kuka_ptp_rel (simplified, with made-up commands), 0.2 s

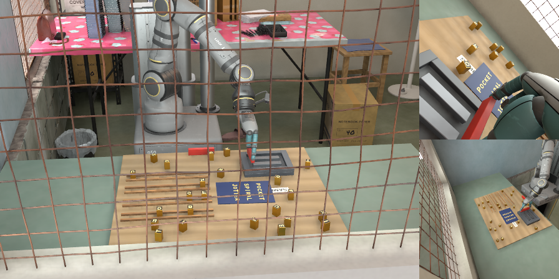R joints -51 4 -1 128 -62 36 98, 378 248 67, 9 0 -100, 100 0 9, 53, tips 12 -5 105, 13 83 106, 5 38 53. Torso joints 485. Base. Camera 1625 36 743, -89 7 -45, 8 100 -1

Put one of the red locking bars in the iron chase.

PTP_REL {A1 -0.14, A2 0.43, A3 0.06, A4 0.42, A5 -1.01, A6 -0.26, A7 1.41}
GRIP(37.8)
